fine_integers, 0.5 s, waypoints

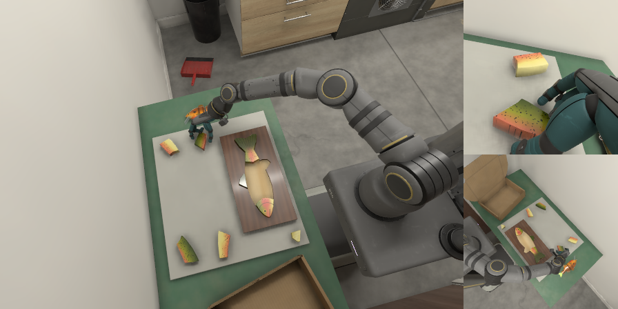R 520 -366 30, 23 43 -88, 90 -44 2, 36, tips 13 5 105, 13 71 106, 6 36 62. Base. Camera 455 74 838, -3 -39 -92, -97 24 -7
52043,-36633,2960,-23932,-14938,-6286,3627,1287,491,10485,1284,7109,10558,556,3647,6234,0,0,0

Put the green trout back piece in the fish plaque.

52028,-36581,2830,-23932,-14938,-6282,2937,1288,1010,10483,1284,6762,10558,456,3647,6234,19,6,2
